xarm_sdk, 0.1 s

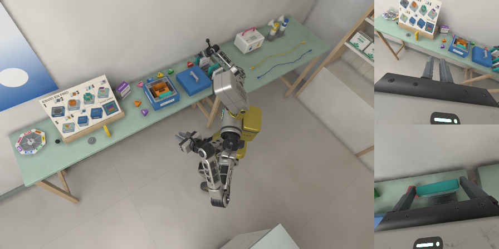R 336 -730 101, 50 -44 -74, -66 -75 -1, 109. L 343 271 450, 70 -49 -53, -57 -82 0, 16. Base. Camera 288 787 1509, 2 -49 -87, -98 -19 8
right.set_servo_cartesian([336.3, -729.6, 101.3, -179.6, -41.9, -41.7])
right.set_gripper_position(846)
left.set_servo_cartesian([342.8, 271.0, 450.4, -179.7, -58.0, -35.2])
left.set_gripper_position(120)
base.move(0.0, 0.0, 0.0)

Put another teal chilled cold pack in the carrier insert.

right.set_servo_cartesian([337.8, -729.9, 98.5, -179.5, -42.0, -41.7])
left.set_servo_cartesian([342.6, 271.1, 450.4, -179.7, -58.0, -35.3])
base.move(-0.3, 0.1, 0.0)
